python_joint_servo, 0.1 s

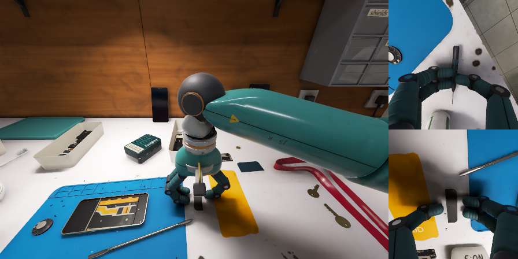R joints 55 18 -51 91 -135 99 154, 415 -9 751, 1 2 -100, -3 100 2, 31, tips 0 -25 129, 12 23 131, -12 23 131. L joints 55 91 -83 124 -113 52 -166, 298 374 756, 2 -1 -100, -76 65 -2, 2, tips 0 11 130, 12 -8 131, -12 -8 131. Torso joints 470. Base. Head -1 29. Camera 199 -1 1048, 88 -1 -48, -1 -100 0
right.servo_j([0.961, 0.321, -0.892, 1.581, -2.348, 1.730, 2.681])
right.gripper.move(0.031)
right.move_thumb(0.000, -0.025, 0.129)
right.move_index(0.012, 0.023, 0.131)
right.move_middle(-0.012, 0.023, 0.131)
left.servo_j([0.954, 1.590, -1.440, 2.166, -1.972, 0.914, -2.892])
left.gripper.move(0.002)
left.move_thumb(0.000, 0.011, 0.130)
left.move_index(0.012, -0.008, 0.131)
left.move_middle(-0.012, -0.008, 0.131)
torso.move(0.470)
base.move(0.000, 0.000, 0.000)
head.move(-0.010, 0.498)

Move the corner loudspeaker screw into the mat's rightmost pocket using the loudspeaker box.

right.servo_j([0.974, 0.321, -0.885, 1.560, -2.340, 1.726, 2.667])
left.gripper.move(0.000)
left.move_thumb(0.000, 0.007, 0.127)
left.move_index(0.012, -0.003, 0.128)
left.move_middle(-0.012, -0.005, 0.130)
head.move(-0.010, 0.495)
